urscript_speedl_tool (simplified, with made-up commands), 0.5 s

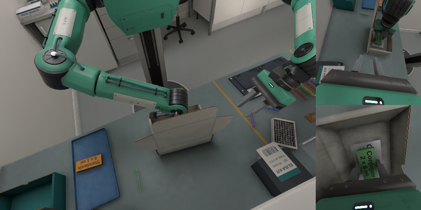R 0 649 312, 0 100 0, -23 0 97, 47. L 214 481 292, -62 77 -15, -24 -1 97, 32. Base. Camera 689, -12 81 57, 99 14 0

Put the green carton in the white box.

right: speedl(in_tool([0.000, -0.001, 0.003, 0.00, 0.00, 0.00]), a=5)
right: rq_move(118)
left: speedl(in_tool([0.001, 0.000, 0.000, 0.00, 0.00, 0.00]), a=5)
left: rq_move(181)
set_base([0.000, 0.000, 0.000])
